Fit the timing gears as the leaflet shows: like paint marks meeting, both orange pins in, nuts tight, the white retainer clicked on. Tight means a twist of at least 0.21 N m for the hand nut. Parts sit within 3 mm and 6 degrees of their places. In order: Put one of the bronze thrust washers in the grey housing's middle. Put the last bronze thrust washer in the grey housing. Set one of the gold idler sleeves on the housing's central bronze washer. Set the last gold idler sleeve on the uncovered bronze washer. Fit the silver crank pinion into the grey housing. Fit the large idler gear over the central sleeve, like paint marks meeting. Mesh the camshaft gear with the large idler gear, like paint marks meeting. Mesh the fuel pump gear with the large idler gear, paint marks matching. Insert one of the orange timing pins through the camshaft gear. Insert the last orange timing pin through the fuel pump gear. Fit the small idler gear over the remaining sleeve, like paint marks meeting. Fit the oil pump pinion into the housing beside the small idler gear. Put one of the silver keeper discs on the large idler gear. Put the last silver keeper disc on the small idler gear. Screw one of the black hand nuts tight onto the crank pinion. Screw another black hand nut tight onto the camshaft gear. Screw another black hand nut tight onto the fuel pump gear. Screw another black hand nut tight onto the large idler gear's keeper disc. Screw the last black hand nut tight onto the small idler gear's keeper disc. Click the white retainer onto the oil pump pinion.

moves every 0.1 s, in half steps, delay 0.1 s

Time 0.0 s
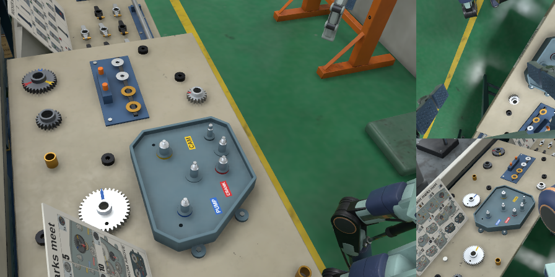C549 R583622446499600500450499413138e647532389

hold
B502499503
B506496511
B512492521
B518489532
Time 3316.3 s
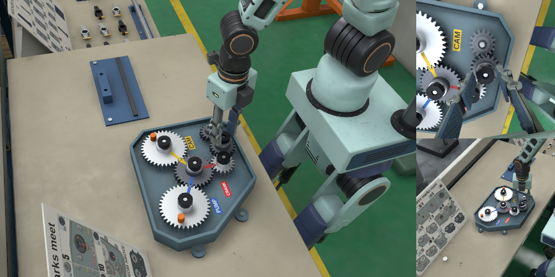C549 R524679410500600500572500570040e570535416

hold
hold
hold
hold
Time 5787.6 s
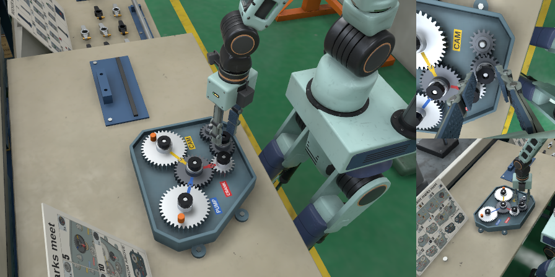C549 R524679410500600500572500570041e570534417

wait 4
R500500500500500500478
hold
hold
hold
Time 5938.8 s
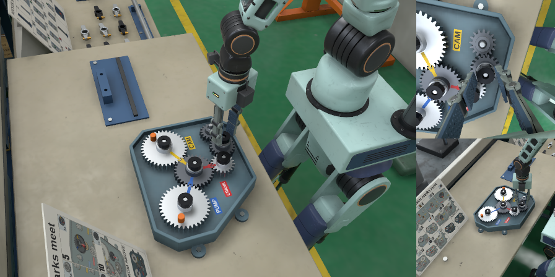C549 R524679410500600500572500570041e570534417

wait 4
R500500500500500500478
hold
hold
hold
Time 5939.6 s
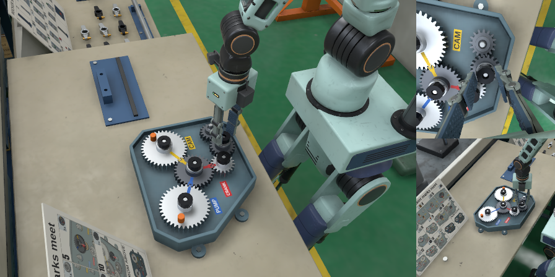C549 R524679410500600500572500570033e570534417

hold
hold
hold
hold
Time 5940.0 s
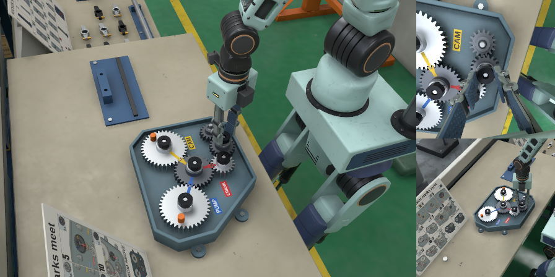C549 R524679410500600500572500570031e570534417

hold
hold
hold
R500500500500500500514
R500500500500500500509
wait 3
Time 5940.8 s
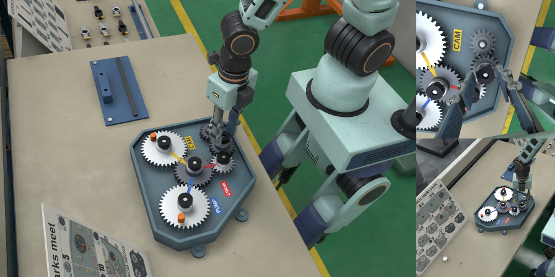C549 R524679410500600500572500570041e570534417

hold
hold
hold
R500500500500500500478
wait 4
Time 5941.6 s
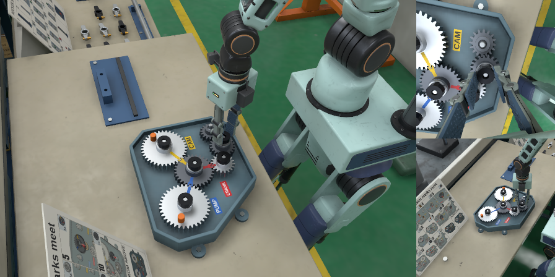C549 R524679410500600500572500570032e570534417

hold
hold
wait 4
R500500500500500500515
R500500500500500500509
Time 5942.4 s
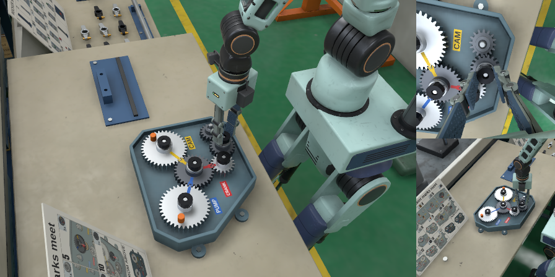C549 R524679410500600500572500570031e570534417

hold
hold
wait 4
R500500500500500500478
hold
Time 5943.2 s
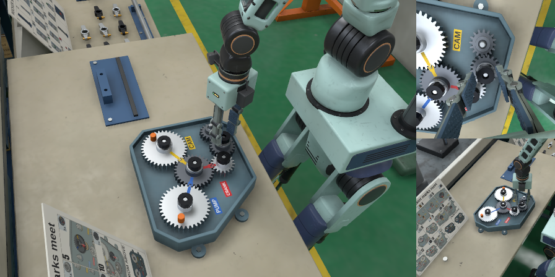C549 R524679410500600500572500570041e570534417

hold
hold
hold
hold
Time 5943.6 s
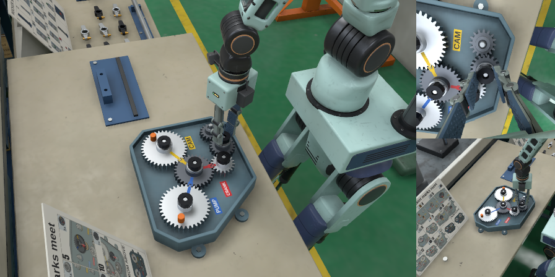C549 R524679410500600500572500570032e570534417

hold
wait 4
R500500500500500500515
R500500500500500500509
hold
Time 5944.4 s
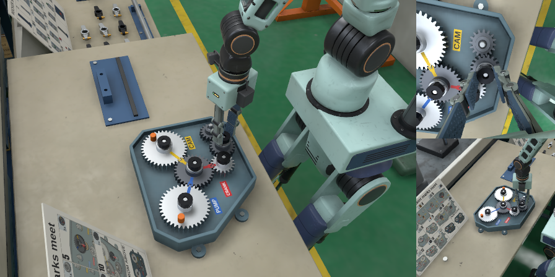C549 R524679410500600500572500570033e570534417

hold
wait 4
R500500500500500500478
hold
hold
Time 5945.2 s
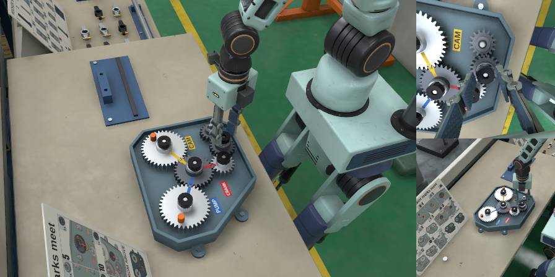C549 R524679410500600500572500570037e570534417

hold
hold
hold
hold
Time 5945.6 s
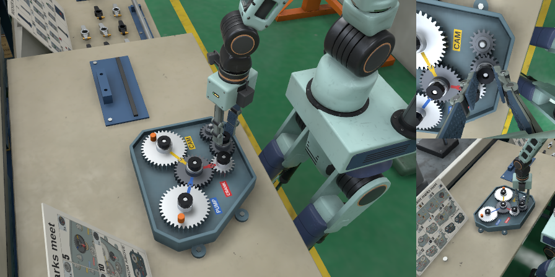C549 R524679410500600500572500570031e570534417

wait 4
R500500500500500500515
R500500500500500500509
hold
hold
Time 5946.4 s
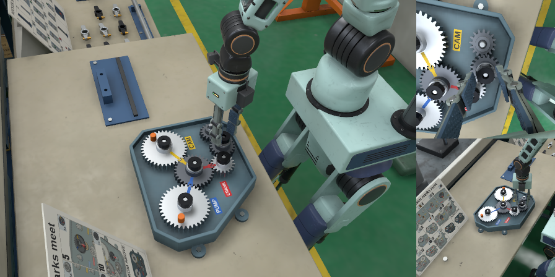C549 R524679410500600500572500570040e570534417

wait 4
R500500500500500500478
hold
hold
hold
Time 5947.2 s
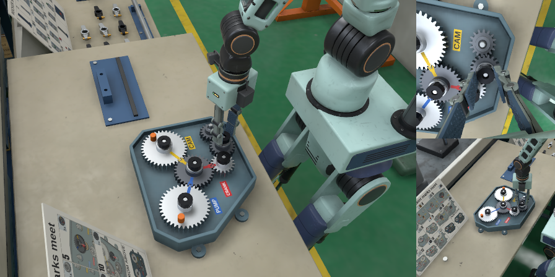C549 R524679410500600500572500570032e570534417

hold
hold
hold
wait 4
R500500500500500500515
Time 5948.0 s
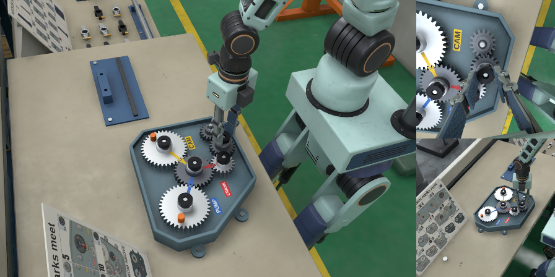C549 R524679410500600500572500570031e570534417

R500500500500500500509
hold
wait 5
R500500500500500500478
hold
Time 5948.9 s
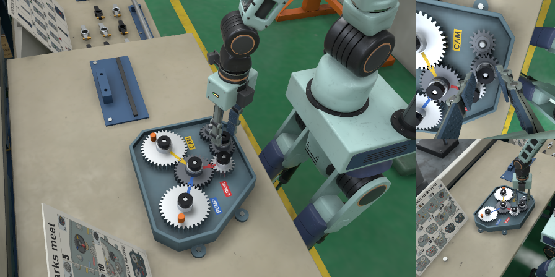C549 R524679410500600500572500570041e570534417

hold
hold
hold
hold
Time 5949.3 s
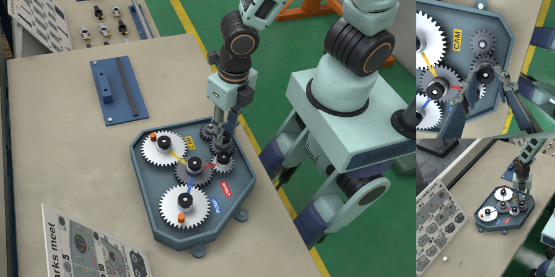C549 R524679410500600500572500570032e570534417

hold
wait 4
R500500500500500500515
R500500500500500500509
hold
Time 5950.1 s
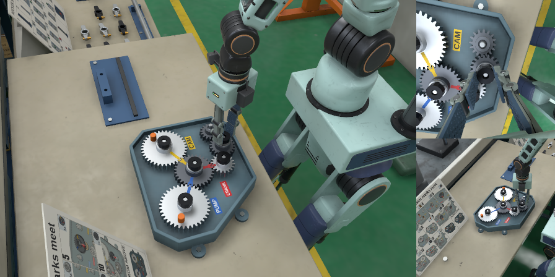C549 R524679410500600500572500570031e570534417

hold
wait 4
R500500500500500500478
hold
hold
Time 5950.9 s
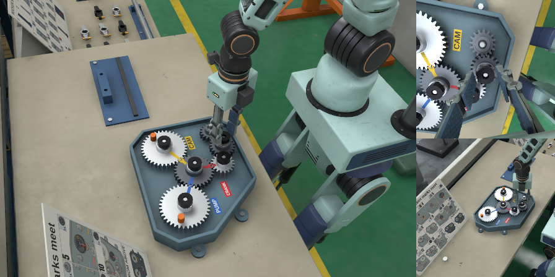C549 R524679410500600500572500570040e570534417

hold
hold
hold
hold
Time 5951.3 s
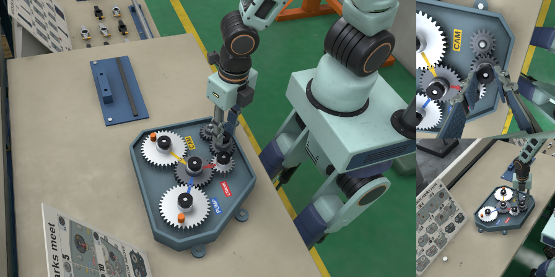C549 R524679410500600500572500570032e570534417

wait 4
R500500500500500500515
R500500500500500500509
hold
hold
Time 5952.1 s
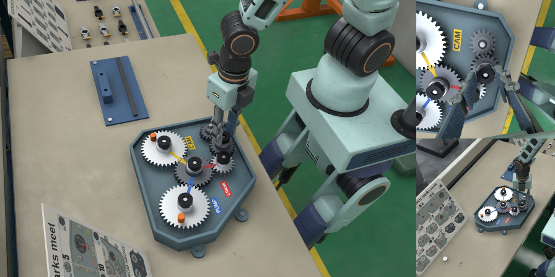C549 R524679410500600500572500570040e570534417

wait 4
R500500500500500500478
hold
hold
hold
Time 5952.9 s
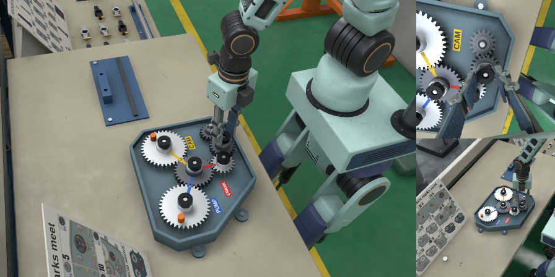C549 R524679410500600500572500570032e570534417

hold
hold
hold
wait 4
R500500500500500500514
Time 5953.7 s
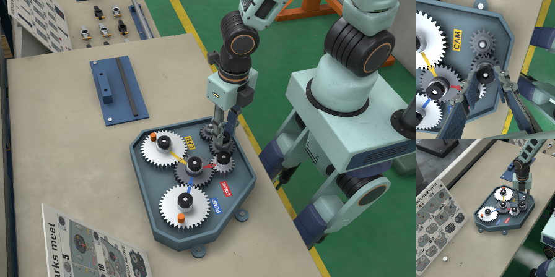C549 R524679410500600500572500570031e570534417

R500500500500500500509
hold
hold
hold
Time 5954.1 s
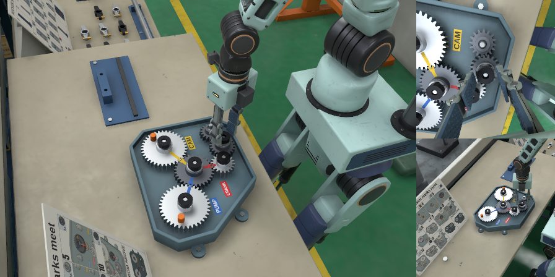C549 R524679410500600500572500570041e570534417

hold
hold
hold
R500500500500500500478
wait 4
